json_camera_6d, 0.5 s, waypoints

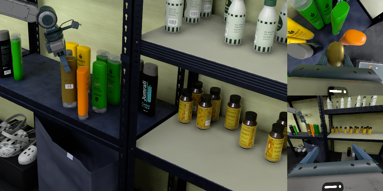R -170 311 998, 40 -33 85, 92 18 -36, 110. L -294 -113 1839, 28 83 49, 17 46 -87, 40. Camera 945, 5 -89 -45
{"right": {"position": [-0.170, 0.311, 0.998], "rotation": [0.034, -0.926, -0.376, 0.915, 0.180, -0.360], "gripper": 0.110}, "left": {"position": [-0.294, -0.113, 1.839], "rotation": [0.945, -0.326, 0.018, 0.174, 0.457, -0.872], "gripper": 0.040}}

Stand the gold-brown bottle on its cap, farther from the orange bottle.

{"right": {"position": [-0.170, 0.311, 0.998], "rotation": [0.033, -0.926, -0.377, 0.915, 0.179, -0.361], "gripper": 0.110}, "left": {"position": [-0.370, -0.137, 1.877], "rotation": [0.727, -0.540, 0.424, 0.658, 0.372, -0.655], "gripper": 0.034}}
